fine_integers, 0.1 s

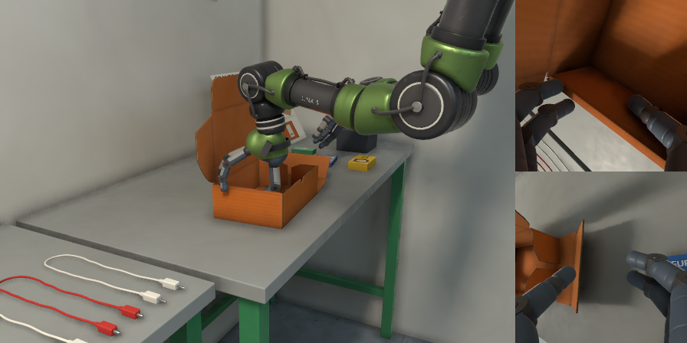R 543 -300 100, 51 51 -69, 19 -85 -49, 52, tips 0 -35 145, 12 34 146, -12 34 147. L 538 138 68, 45 17 -88, -81 -35 -48, 61, tips 0 37 145, 12 -46 144, -12 -35 147. Base. Camera 39 954 387, 47 -84 -28, -87 -49 -1
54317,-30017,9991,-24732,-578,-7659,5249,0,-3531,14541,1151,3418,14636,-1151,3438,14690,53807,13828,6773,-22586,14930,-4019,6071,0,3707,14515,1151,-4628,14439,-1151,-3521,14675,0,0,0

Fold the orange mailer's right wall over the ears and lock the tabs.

54565,-29907,9814,-24779,-560,-7605,5256,0,-3480,14560,1152,3421,14640,-1151,3500,14666,53418,14084,4093,-23200,15480,-3012,4533,0,3717,14508,1152,-185,13914,-1151,-3558,14679,6,-1,-1
